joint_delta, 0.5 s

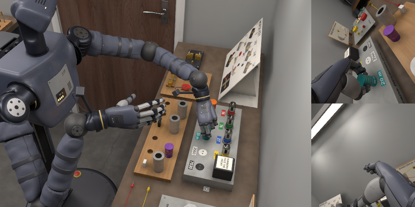R joints 38 30 -10 136 -137 61 -90, 500 -91 385, 33 93 -14, 92 -28 29, 96, tips 15 -12 123, 21 106 124, 4 106 125, -13 107 122, -28 104 102. L joints 64 38 -63 78 81 -57 -47, 662 170 41, 29 9 -95, -31 95 -1, 23, tips 15 -24 124, 25 -63 125, 6 -61 125, -10 -43 56, -22 -42 51. Torso joints 708. Base. Camera 790 -815 1072, -25 70 -67, 94 34 0

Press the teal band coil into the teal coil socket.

R498500500501499500500500 L501500499501497498502506t502504500i502497500m504496500r500500500l500500501 B500500501
